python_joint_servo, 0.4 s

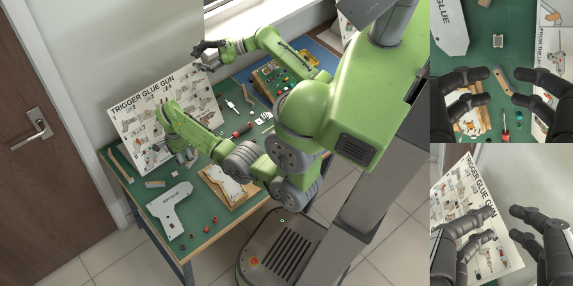R joints 3 -43 90 63 62 -66 30, 602 -81 1093, 75 53 -39, 66 -56 50, 20, tips 18 -18 147, 18 18 146, -18 18 146, -18 -18 146. L joints -5 -9 66 34 40 -113 -159, 514 149 831, -3 -5 -100, 93 -36 -1, 26, tips 18 21 131, 18 -21 130, -18 -21 130, -18 21 130. Torso joints 753. Base. Camera -67 696 2009, 35 -46 -81, -80 -60 0
right.servo_j([0.054, -0.754, 1.563, 1.098, 1.075, -1.160, 0.528])
right.gripper.move(0.020)
right.move_thumb(0.018, -0.018, 0.147)
right.move_index(0.018, 0.018, 0.146)
right.move_middle(-0.018, 0.018, 0.146)
right.move_ring(-0.018, -0.018, 0.146)
left.servo_j([-0.083, -0.163, 1.159, 0.599, 0.699, -1.975, -2.780])
left.gripper.move(0.026)
left.move_thumb(0.018, 0.021, 0.131)
left.move_index(0.018, -0.021, 0.130)
left.move_middle(-0.018, -0.021, 0.130)
left.move_ring(-0.018, 0.021, 0.130)
torso.move(0.753)
base.move(0.000, 0.000, 0.000)

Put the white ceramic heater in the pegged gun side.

right.servo_j([0.054, -0.756, 1.563, 1.100, 1.075, -1.160, 0.528])
right.move_index(0.018, 0.018, 0.147)
right.move_middle(-0.018, 0.018, 0.147)
right.move_ring(-0.018, -0.018, 0.147)
left.servo_j([-0.047, -0.086, 0.962, 0.584, 0.602, -1.780, -2.918])
left.move_index(0.018, -0.021, 0.131)
left.move_middle(-0.018, -0.021, 0.131)
left.move_ring(-0.018, 0.021, 0.131)
